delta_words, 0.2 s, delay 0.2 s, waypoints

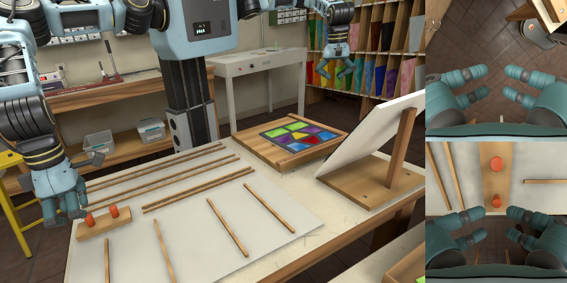R -323 312 362, 0 100 0, 41 0 -91, 25, tips 19 -21 109, 19 21 109, -19 21 109, -19 -21 109. L 426 231 882, 0 100 0, -94 0 35, 20, tips 19 18 109, 19 -18 109, -19 -18 109, -19 18 109. Base. Camera 1211, -6 43 90, 99 13 0

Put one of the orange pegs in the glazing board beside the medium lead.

R right 2 down 20 open 1t500500499i500500500m500499499r500500500 L right 0 ccw 1 open 1t500500500i500500500m500500500r500500500 B500500500
